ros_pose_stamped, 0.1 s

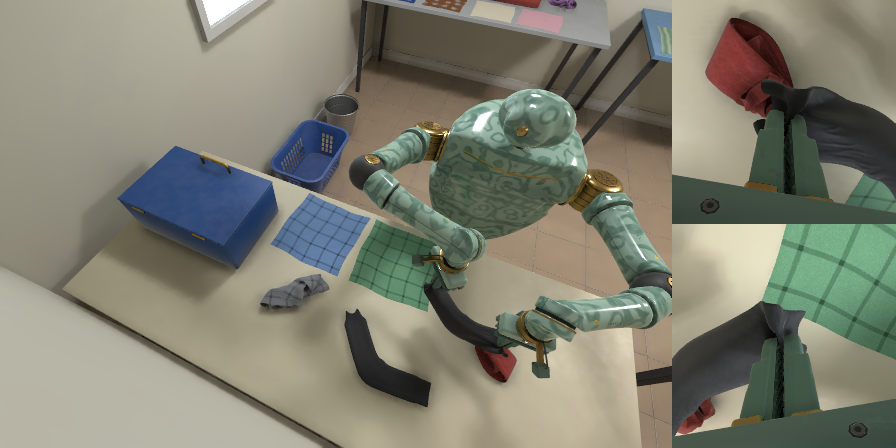R 494 -68 156, 1 0 -100, -79 -62 0, 3. L 579 129 156, -1 -1 -100, 4 -100 1, 3. Base. Camera 932 -185 960, -51 -23 -83, -42 91 1
right_pose: {position: {x: 0.4942, y: -0.0681, z: 0.1563}, orientation: {x: 0.900, y: -0.437, z: 0.004, w: 0.000}}
right_gripper: {position: 0.0034}
left_pose: {position: {x: 0.5790, y: 0.1292, z: 0.1563}, orientation: {x: 1.000, y: 0.020, z: -0.004, w: 0.005}}
left_gripper: {position: 0.0034}
base: {forward: 0.0000, left: 0.0000, turn_left: 0.000}

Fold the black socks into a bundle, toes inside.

right_pose: {position: {x: 0.4946, y: -0.0685, z: 0.1562}, orientation: {x: 0.900, y: -0.437, z: 0.004, w: 0.000}}
right_gripper: {position: 0.0036}
left_pose: {position: {x: 0.5792, y: 0.1290, z: 0.1559}, orientation: {x: 1.000, y: 0.020, z: -0.004, w: 0.005}}
left_gripper: {position: 0.0038}
base: {forward: 0.0175, left: -0.0398, turn_left: 0.002}
